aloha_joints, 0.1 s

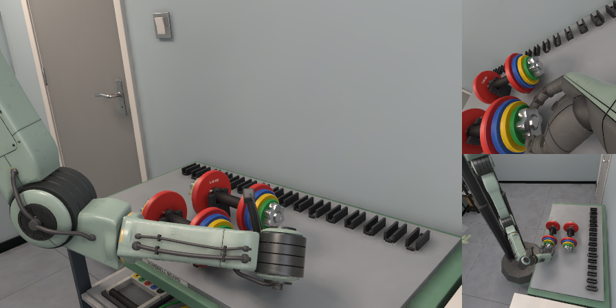R joints 18 14 69 55 -102 -14, 482 84 79, -61 69 -40, 79 50 -35, 25, tips 19 27 148, 37 88 150, 8 54 75, -14 51 68. Torso joints 767. Base. Camera 387 -695 554, 13 93 -33, 98 -17 -8
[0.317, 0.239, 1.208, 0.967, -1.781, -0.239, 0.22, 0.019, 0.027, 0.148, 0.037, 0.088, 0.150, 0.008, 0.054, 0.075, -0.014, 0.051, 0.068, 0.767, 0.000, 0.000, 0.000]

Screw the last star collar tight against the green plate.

[0.304, 0.253, 1.199, 0.940, -1.810, -0.218, 0.08, 0.024, 0.065, 0.134, 0.027, 0.045, 0.135, 0.008, 0.053, 0.076, -0.014, 0.051, 0.068, 0.767, 0.000, 0.000, 0.000]
